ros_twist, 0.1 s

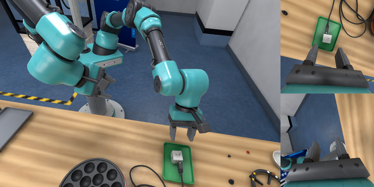R 661 -57 224, 0 71 -71, 60 -57 -56, 45. L 894 111 123, 35 -21 -91, -51 -86 0, 52. Camera 1034 -163 565, -60 39 -69, 50 86 5

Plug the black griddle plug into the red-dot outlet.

right_twist: {linear: {x: 0.000, y: 0.000, z: 0.000}, angular: {x: 0.00, y: 0.00, z: 0.00}}
right_gripper: {position: 0.045}
left_twist: {linear: {x: -0.009, y: 0.010, z: 0.038}, angular: {x: 0.00, y: 0.00, z: 0.00}}
left_gripper: {position: 0.052}
